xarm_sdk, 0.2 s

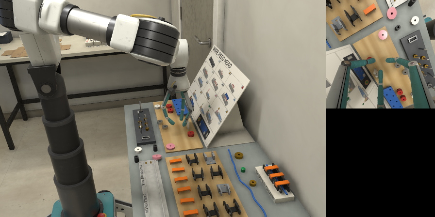R 467 -63 69, -1 0 -100, -53 85 0, 38, tips 0 -25 199, 22 13 199, -22 13 199. Camera 279 -1098 715, 11 87 -49, 99 -15 -5
arm.set_servo_cartesian([467.1, -63.4, 68.9, 179.7, -0.5, -147.8])
arm.set_gripper_position(183)
arm.move_thumb(0.0, -25.4, 199.2)
arm.move_index(22.0, 12.5, 199.3)
arm.move_middle(-21.8, 12.6, 199.2)

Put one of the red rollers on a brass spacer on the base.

arm.set_servo_cartesian([505.4, -78.4, 47.7, 180.0, -0.3, -147.8])
arm.move_index(22.1, 12.6, 199.2)
arm.move_middle(-21.8, 12.7, 199.1)
